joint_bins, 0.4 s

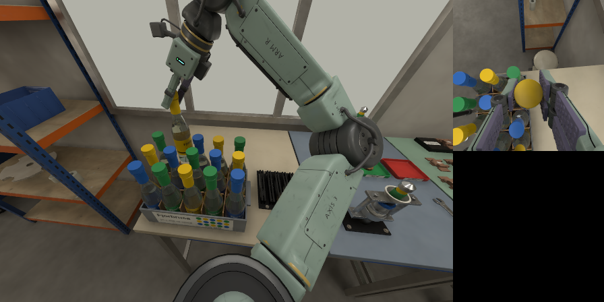R joints 41 106 -46 101 -57 93 -7, 612 197 341, 7 57 -82, 99 -10 1, 29. Torso joints 611. Base. Head 6 42. Camera 239 9 507, 74 8 -67, 11 -99 0

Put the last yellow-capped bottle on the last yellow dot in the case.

132 127 130 138 138 125 122 1 127 128 128 128 128 128
